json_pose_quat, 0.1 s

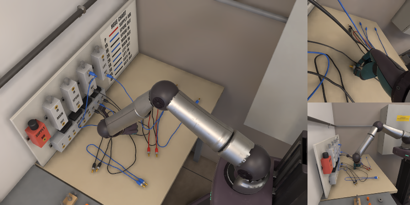R 579 -207 15, 19 -18 -96, -68 -73 0, 4, tips 15 32 125, 16 57 126, 6 44 74, -10 40 66, -21 39 60. Base. Camera 245 507 1280, 16 -57 -80, -96 -27 0
{"arm": {"position": [0.579, -0.207, 0.015], "rotation": [0.047, 0.921, -0.365, 0.124], "gripper": 0.004, "thumb": [0.015, 0.032, 0.125], "index": [0.016, 0.057, 0.126], "middle": [0.006, 0.044, 0.074], "ring": [-0.010, 0.040, 0.066], "little": [-0.021, 0.039, 0.060]}, "base": [0.000, 0.000, 0.000]}

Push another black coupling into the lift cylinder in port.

{"arm": {"position": [0.577, -0.208, 0.014], "rotation": [0.084, 0.906, -0.358, 0.211], "gripper": 0.000, "thumb": [0.016, 0.052, 0.118], "index": [0.019, 0.038, 0.118], "middle": [0.006, 0.044, 0.071], "ring": [-0.010, 0.040, 0.063], "little": [-0.020, 0.039, 0.057]}}
